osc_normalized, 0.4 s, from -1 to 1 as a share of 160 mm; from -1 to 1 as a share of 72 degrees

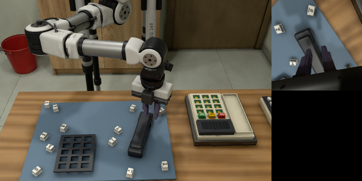R 677 120 80, 0 1 -100, 41 91 0, 22. Base. Camera 1336 58 725, -77 2 -64, 2 100 0

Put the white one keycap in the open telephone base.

[0.061, -0.547, -0.103, 0.002, -0.005, -0.204, 0.59, 0.000, 0.000, 0.000]
